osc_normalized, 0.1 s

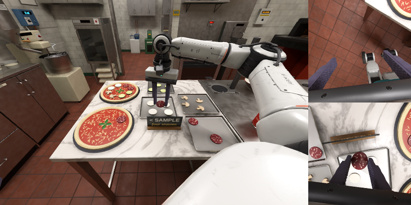R 454 -334 121, -1 -1 -100, 82 58 -1, 45. L 369 213 211, 0 0 -100, 0 -100 0, 128. Base. Head -37 38. Camera 139 -53 448, 63 -48 -61, -61 -80 0

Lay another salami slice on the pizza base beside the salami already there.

[0.102, 0.112, 0.002, 0.002, -0.004, 0.047, 0.32, 0.000, 0.000, 0.000, 0.000, 0.000, 0.000, -1.00, 0.000, 0.000, 0.000, 0.000, 0.000]
